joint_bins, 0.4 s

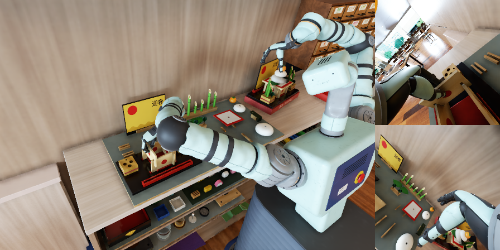R joints 149 66 -81 108 -113 113 -142, 431 -88 1209, 0 0 -100, 100 0 0, 81, tips 13 -10 103, 18 89 104, 3 90 105. L joints 123 85 -120 106 -141 116 -79, 498 448 924, 5 6 -100, 14 -99 -6, 2, tips 12 -32 105, 20 -45 106, 5 -47 105. Torso joints 162. Base. Camera -137 696 1584, 65 -44 -62, -53 -85 5

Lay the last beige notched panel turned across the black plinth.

128 128 128 128 128 128 128 255 128 128 128 128 128 128 128 128 128 126 128 128 129 128 126 129 0 128 128 128 128 128 128 128 128 128 128 128 128 128
